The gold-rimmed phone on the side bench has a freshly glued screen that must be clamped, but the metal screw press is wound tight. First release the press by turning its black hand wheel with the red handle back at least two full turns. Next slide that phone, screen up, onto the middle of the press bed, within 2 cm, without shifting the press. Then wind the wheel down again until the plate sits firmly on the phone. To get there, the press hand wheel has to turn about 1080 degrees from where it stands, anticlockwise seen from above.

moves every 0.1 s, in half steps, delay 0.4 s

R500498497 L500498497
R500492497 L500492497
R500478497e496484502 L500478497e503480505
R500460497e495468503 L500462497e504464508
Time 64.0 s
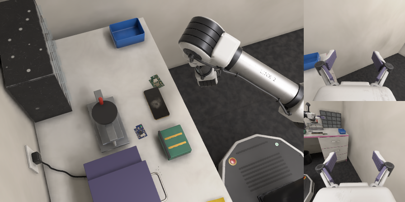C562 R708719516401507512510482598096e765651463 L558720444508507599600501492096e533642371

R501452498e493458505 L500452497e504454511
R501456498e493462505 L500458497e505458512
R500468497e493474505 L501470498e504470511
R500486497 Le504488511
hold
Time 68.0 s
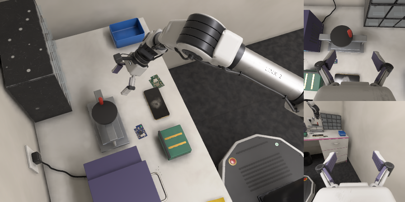C562 R708709516401507512510482598096e765641463 L471732390440573468457504590096e530632363

hold
hold
hold
hold
hold
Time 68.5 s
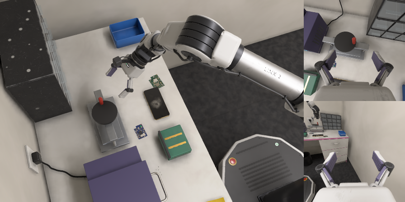C562 R708709516401507512510482598096e765641463 L469731387438569464450500587096e530633363

L503496497
hold
hold
L501498496
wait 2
L489512491500500500485
L477524484500500500467
L466536478
L463536475502500501463
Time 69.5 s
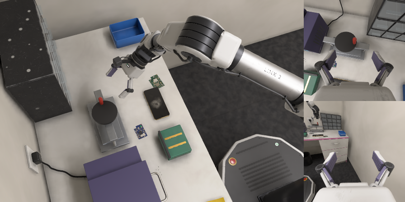C562 R708709516401507512510482598096e765641463 L469731387438569464450500587096e530633362

L463538475
L463536475502500501485
L472530480
L480520486
L491510492
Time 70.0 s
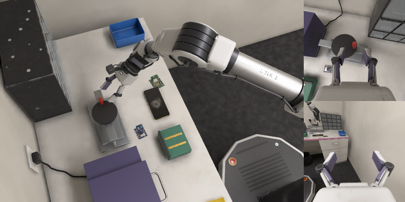C562 R708709516401507512510482598096e765641463 L461739382438569464450500587045e528640363

hold
hold
L501496498500500500476
hold
hold
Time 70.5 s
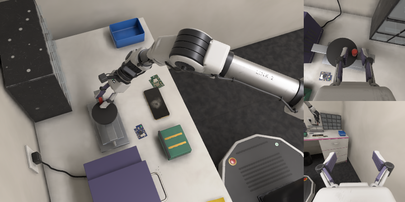C562 R708709516401507512510482598096e765641463 L456744379438569464450500587036e527646364

hold
hold
hold
L497498495
L488498490
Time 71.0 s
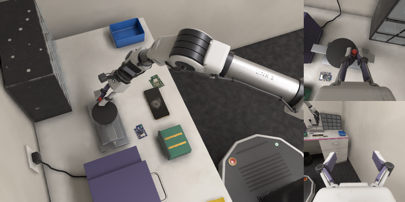C562 R708709516401507512510482598096e765641463 L456744379438569464450500587015e527646364

L477498481
L469498472
L466498459500500500507
L468498448
L478498441
L491498438
L507498441
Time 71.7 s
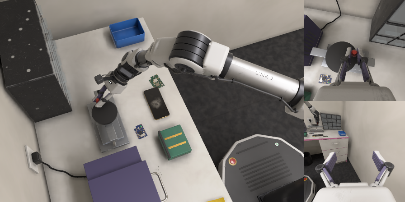C562 R708709516401507512510482598096e765641463 L451744376438570464450500586015e526648361

L520498447
L534500455
L545500464
L552500481
L558498496
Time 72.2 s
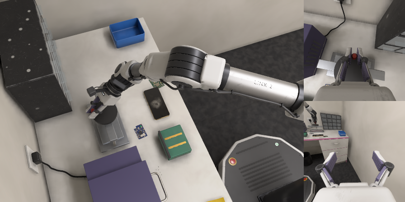C562 R708709516401507512510482598096e765641463 L448744364438569464450500587014e523647351

L558498511
L556498523
L551498536
L544500544
L532498549
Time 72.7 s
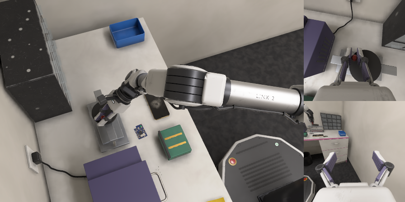C562 R708709516401507512510482598096e765641463 L458744358437569464450500587014e522645337

L522498552
L507496555
L494496552
R503500500 L478496546
L465496536
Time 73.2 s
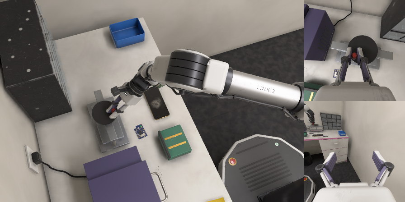C562 R708709516401507512510482598096e765641463 L468744369438569463449500586014e525641351

L453496523
L447496508
L444496490
R501496496 L445496476
L452496464
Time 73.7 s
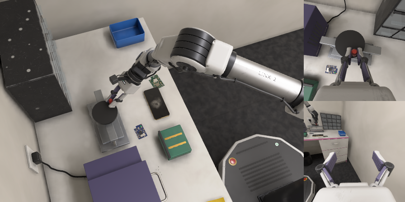C562 R708709516401507512511482598096e765641463 L465745378439570463449501586015e528643363

L460496454
L470496445
L481498441
L497498441
L511498442
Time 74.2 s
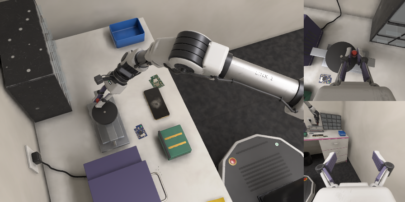C562 R708709516401507512510482598096e765641463 L451744375438570464450500586015e526648361

L526500449
L539500459
R503500500 L548500472
L555500486
R501500498 L558500501
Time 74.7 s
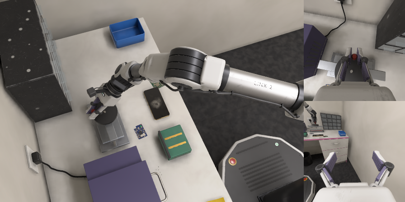C562 R708709516401507512510482598096e765641463 L448744363438569464450500587014e523647349

L558500514
L557498528
L550498540
L539498547
L529498552
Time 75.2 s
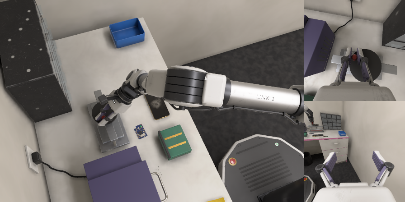C562 R708709516401507512510482598096e764641463 L460744359437569464450500587014e522645337

L517498555
L504496555
L488496550
L474496541
L460496530
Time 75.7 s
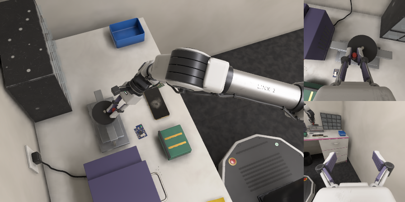C562 R708709516401507512510482598096e764641463 L468744370438569464450500586014e525641353

R501498498 L452496518
L446496503
L446496487
L449496471
L455496460
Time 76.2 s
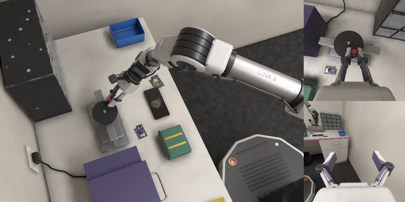C562 R708709516401507512511482598096e765641463 L464744379438570463449501586015e528643363

L464498450
L473498444
L487498440
L500498440
L514500445
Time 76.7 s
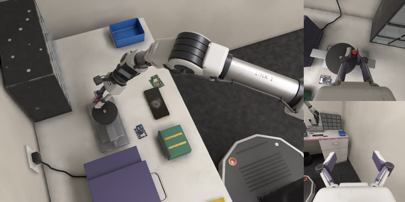C562 R708709516401507512510482598096e765641463 L450744374438570464450500587015e526648360

L529500452500500500500
L543500463
L551500475
L557500490
L560500505
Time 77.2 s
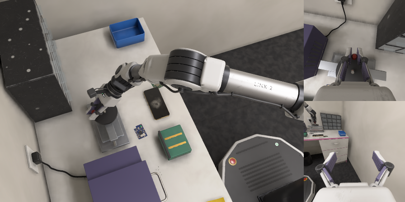C562 R708709516401507512510482598096e765641463 L449744362438569464450500587014e523646345

R503500500 L559500520
L554500531
L545500542
L538500549
L525498554
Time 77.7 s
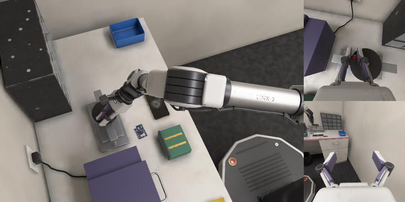C562 R708709516401507512510482598096e765641463 L460744359437569464450500587014e522645337

L514498555
L498496553
L485496547
L470496537
L460496527
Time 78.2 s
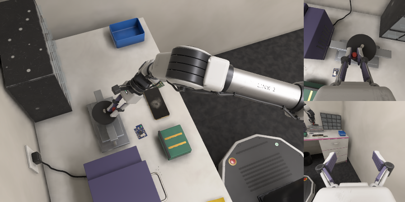C562 R708709516401507512510482598096e764641463 L468744369437569464450500587014e524641350

L457496511
L460496501
L468496495
L478496492
L489496494
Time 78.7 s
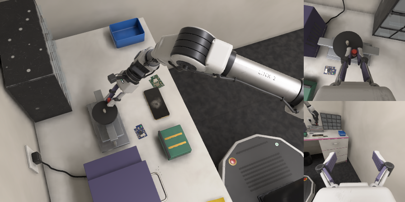C562 R708709516401507512510482598096e765641463 L462744380438570463449501586015e528644364

hold
hold
R503498497
hold
L501498498500500500521
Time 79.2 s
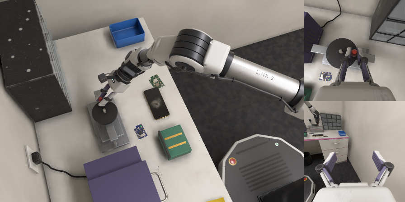C562 R708709516401507512510482598096e765641463 L456744379438570464450500586015e527646364

hold
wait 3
R501498498 L500498497
hold
L503498497
L513494503499508502510
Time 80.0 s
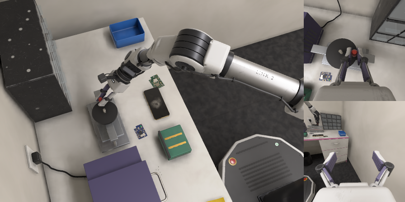C562 R708709516401507512510482598096e765641463 L455744379438570464450500586015e527646364

L530490514499518504500
L543488523498528506512
L551490526498536506500
L551496526499538507510
L549504525501540506500
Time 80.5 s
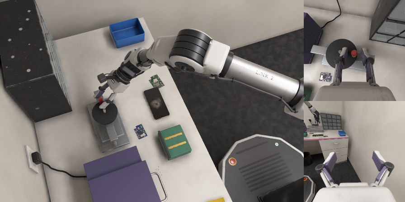C562 R708709516401507512510482598096e765641463 L456744379437569465451500587045e527646364

L546510522501540506507
L543516520501540506500
L544520518501540506507
L543524517501540506500
L541524516501540506505
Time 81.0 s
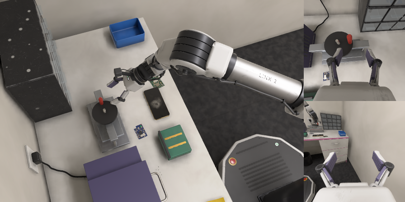C562 R708709516401507512510482598096e765641463 L467743386426565484479500598066e526640358

L540524514502542504500
L541524510500542503505
L543524507500540503500
L545524505500540500503
L546524504498540499500
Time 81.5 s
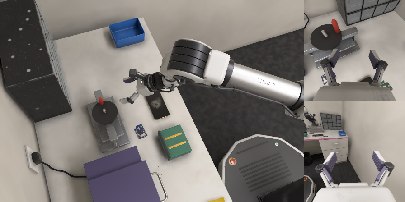C562 R708709516401507512510482598096e765641463 L479748392422561513517500599085e524644352

L546524501497542497500
L547524497497540497500
L546526494495540496503
L547526490495540496500
L549526488494540495500
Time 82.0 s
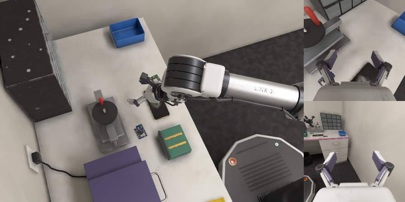C562 R708709516401507512510482598096e765641463 L489754395429560537546500589093e522648345

L548526485494540492500
L548526485494540492500
L547526484492540494500
L543524486492536494500
L533518488494528495500
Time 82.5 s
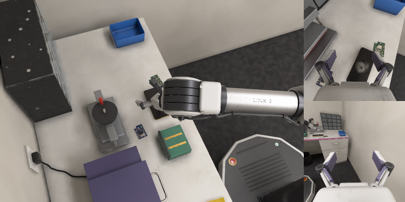C562 R708709516401507512510482598096e765641463 L502761394449565557575502566096e521655330

L522512489497518495500
hold
hold
hold
hold
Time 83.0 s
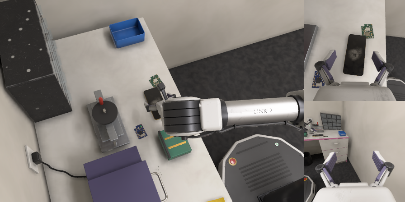C562 R708709516401507512510482598096e764641463 L511767392469570564590501543096e521658323

hold
L500496497
hold
hold
L501496498
hold
